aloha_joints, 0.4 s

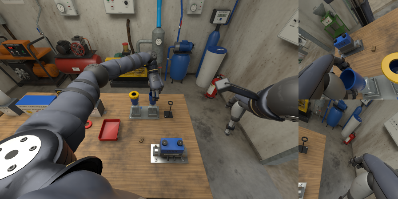R joints 110 40 -93 130 -108 88 -89, 445 -96 347, 0 0 -100, 100 0 0, 96, tips 15 -12 123, 21 106 124, 4 106 125, -13 107 122, -28 104 102. L joints 81 35 -85 54 118 -101 -114, 564 250 189, 0 0 -100, 70 71 0, 44, tips 15 -16 124, 24 -76 125, 7 -76 125, -10 -43 56, -22 -42 51. Torso joints 775. Base. Camera 121 38 668, 61 33 -72, 47 -88 0
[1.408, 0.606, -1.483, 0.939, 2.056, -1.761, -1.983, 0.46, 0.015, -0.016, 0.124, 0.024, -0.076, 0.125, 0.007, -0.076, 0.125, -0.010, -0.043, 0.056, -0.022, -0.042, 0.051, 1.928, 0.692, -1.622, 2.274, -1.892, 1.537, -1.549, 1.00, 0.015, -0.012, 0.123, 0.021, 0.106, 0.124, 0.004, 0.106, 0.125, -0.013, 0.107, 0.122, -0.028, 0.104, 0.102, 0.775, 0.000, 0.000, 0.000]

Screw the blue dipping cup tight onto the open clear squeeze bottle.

[1.406, 0.605, -1.485, 0.938, 2.053, -1.759, -1.982, 0.51, 0.015, -0.014, 0.124, 0.024, -0.079, 0.125, 0.007, -0.079, 0.125, -0.011, -0.043, 0.056, -0.022, -0.042, 0.051, 1.928, 0.692, -1.622, 2.273, -1.892, 1.537, -1.550, 1.00, 0.015, -0.012, 0.123, 0.021, 0.106, 0.124, 0.004, 0.106, 0.125, -0.013, 0.107, 0.122, -0.028, 0.104, 0.102, 0.775, 0.000, 0.000, 0.000]
